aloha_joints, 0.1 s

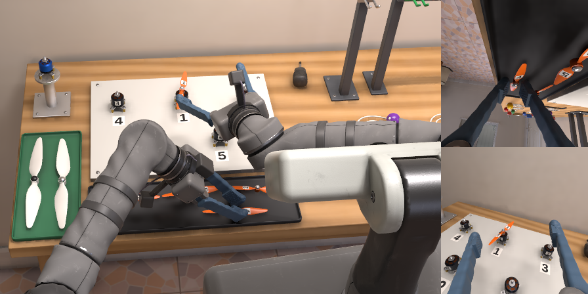R joints 73 18 -97 83 11 -64 -82, 767 4 134, 95 19 -26, 26 -93 26, 124. L joints 40 20 -40 85 106 -98 -28, 539 -4 23, -8 -69 -72, 99 -11 0, 20. Camera -324 252 1096, 68 -17 -71, -20 -98 4
[0.691, 0.343, -0.694, 1.480, 1.858, -1.709, -0.494, 0.16, 1.267, 0.323, -1.687, 1.450, 0.185, -1.108, -1.434, 1.00]

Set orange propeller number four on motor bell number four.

[0.690, 0.342, -0.694, 1.478, 1.857, -1.707, -0.496, 0.08, 1.267, 0.323, -1.687, 1.449, 0.185, -1.108, -1.434, 1.00]
